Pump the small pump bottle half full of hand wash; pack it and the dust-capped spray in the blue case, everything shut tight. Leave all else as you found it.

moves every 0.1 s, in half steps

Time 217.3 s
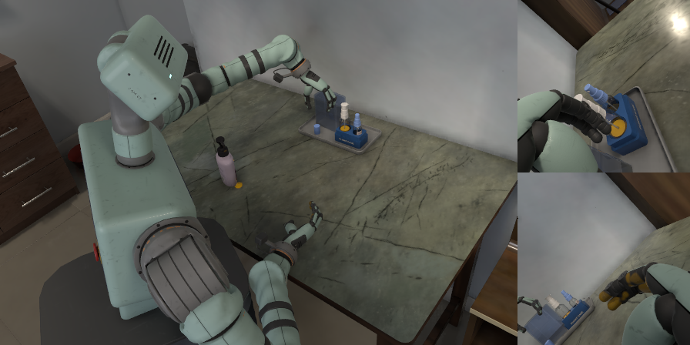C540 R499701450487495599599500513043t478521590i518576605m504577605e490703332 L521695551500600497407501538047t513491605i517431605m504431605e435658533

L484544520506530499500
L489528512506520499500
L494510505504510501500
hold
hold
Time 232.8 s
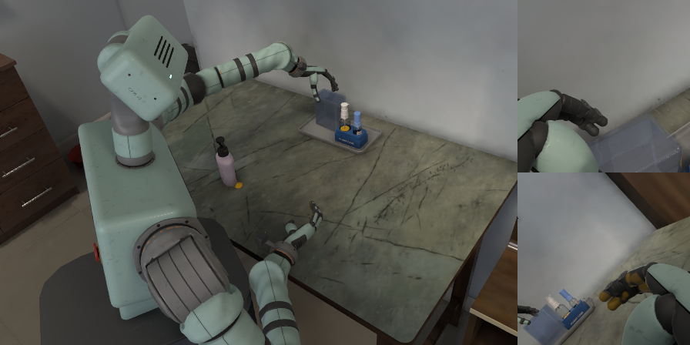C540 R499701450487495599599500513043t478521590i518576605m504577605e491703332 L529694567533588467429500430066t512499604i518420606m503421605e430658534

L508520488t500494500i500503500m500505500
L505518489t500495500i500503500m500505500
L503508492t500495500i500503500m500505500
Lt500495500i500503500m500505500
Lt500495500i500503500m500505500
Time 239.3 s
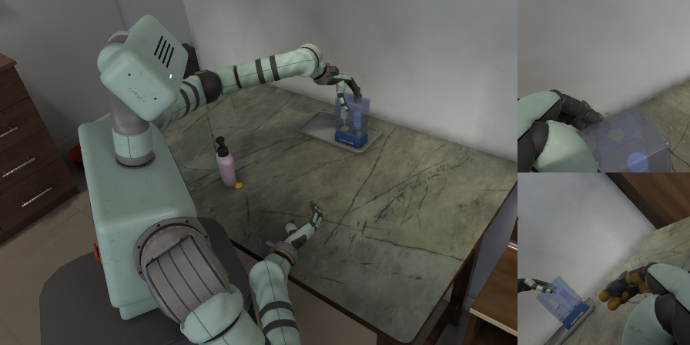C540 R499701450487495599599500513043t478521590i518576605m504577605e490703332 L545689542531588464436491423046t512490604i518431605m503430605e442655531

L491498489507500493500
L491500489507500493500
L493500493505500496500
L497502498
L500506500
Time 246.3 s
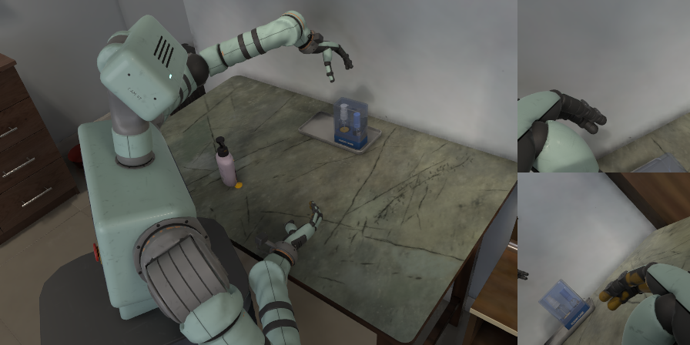C540 R499701450487495599599500513043t478521590i518576605m504577605e490703332 L538664546535588469436498423076t512505604i518417605m503417605e435644536

hold
hold
hold
hold
hold
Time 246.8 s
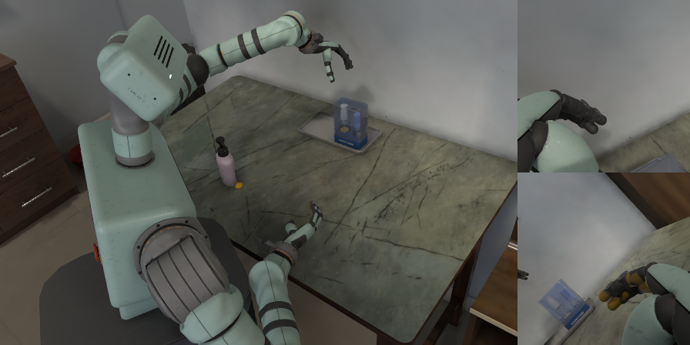C540 R499701450487495599599500513043t478521590i518576605m504577605e490703332 L538664546535588469436498423076t512505604i518417605m503417605e435644536

hold
hold
hold
hold
hold
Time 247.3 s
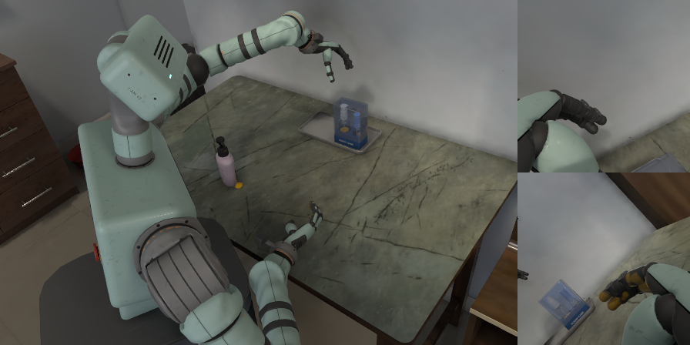C540 R499701450487495599599500513043t478521590i518576605m504577605e490703332 L538664546535588469436498423076t512505604i518417605m503417605e435644536

done
